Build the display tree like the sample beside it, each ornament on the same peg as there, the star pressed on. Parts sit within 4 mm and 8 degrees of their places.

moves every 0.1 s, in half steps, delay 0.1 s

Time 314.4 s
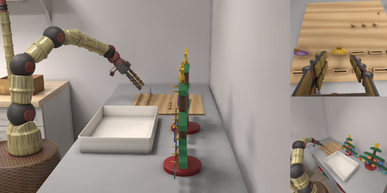C515 R487619739564577493489500401056e383534663

hold
R498496499
R499496497
R499496494
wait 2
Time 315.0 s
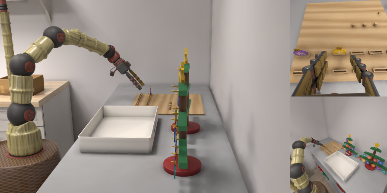C515 R487619739564577493489500401056e383534662

hold
R504504498
R509514497
R518530495
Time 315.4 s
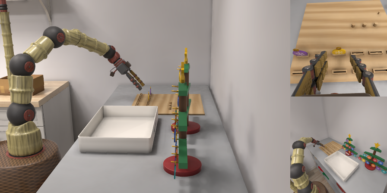C515 R488620739564577493489500401056e383535663

R523544494
R528550494
R528546494
R525532495
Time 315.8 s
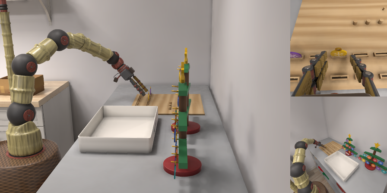C515 R493629738564577493489500401056e387538665

R518522495
R512512496
R508510496
R504504498
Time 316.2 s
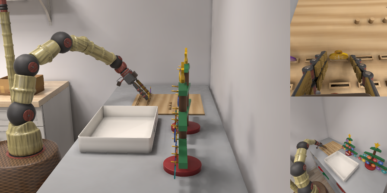C515 R497635738564577493489500401056e391542667

hold
hold
R498496496500500500488
hold
R499496497
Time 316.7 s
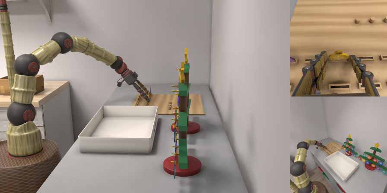C515 R498636738564577493489500401056e391542667

hold
hold
hold
hold
R497496498501500498496
